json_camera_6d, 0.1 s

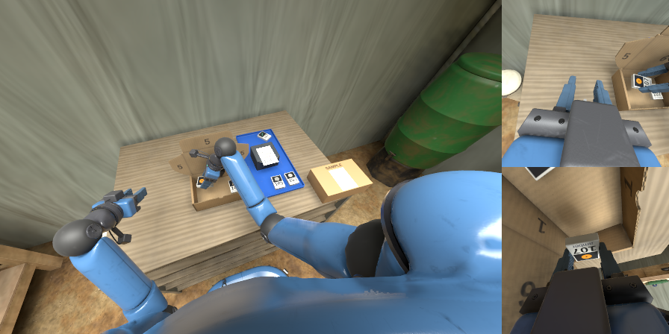R -198 58 723, -49 55 67, 4 79 -62, 49. L -395 89 576, -10 -28 95, 99 -10 8, 36. Base. Head -17 52. Camera 1496, 0 -62 -79
{"right": {"position": [-0.198, 0.058, 0.723], "rotation": [0.868, 0.280, 0.409, 0.036, 0.787, -0.616], "gripper": 0.049}, "left": {"position": [-0.395, 0.089, 0.576], "rotation": [-0.071, -0.954, -0.292, 0.992, -0.097, 0.075], "gripper": 0.036}, "base": [0.000, 0.000, 0.000], "head": [-0.298, 0.907]}

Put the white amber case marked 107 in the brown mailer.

{"right": {"position": [-0.198, 0.080, 0.750], "rotation": [0.868, 0.281, 0.410, 0.035, 0.788, -0.614], "gripper": 0.046}, "left": {"position": [-0.395, 0.089, 0.576], "rotation": [-0.071, -0.954, -0.292, 0.992, -0.097, 0.075], "gripper": 0.036}, "base": [0.000, 0.000, 0.000], "head": [-0.298, 0.907]}
